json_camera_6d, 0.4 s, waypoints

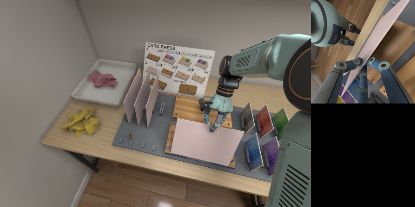R 237 102 604, -14 91 39, 20 -35 91, 0, tips 0 -9 147, 6 5 146, -5 5 146. Base. Camera 738, 0 -61 -79
{"arm": {"position": [0.237, 0.102, 0.604], "rotation": [-0.969, -0.206, 0.133, 0.201, -0.355, 0.913], "gripper": 0.000, "thumb": [0.000, -0.009, 0.147], "index": [0.006, 0.005, 0.146], "middle": [-0.005, 0.005, 0.146]}, "base": [0.000, 0.000, 0.000]}

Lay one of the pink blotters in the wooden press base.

{"arm": {"position": [0.237, 0.103, 0.605], "rotation": [-0.969, -0.206, 0.134, 0.201, -0.354, 0.913], "gripper": 0.007, "thumb": [0.000, -0.014, 0.147], "index": [0.010, 0.007, 0.146], "middle": [-0.009, 0.007, 0.146]}, "base": [0.000, 0.000, 0.000]}
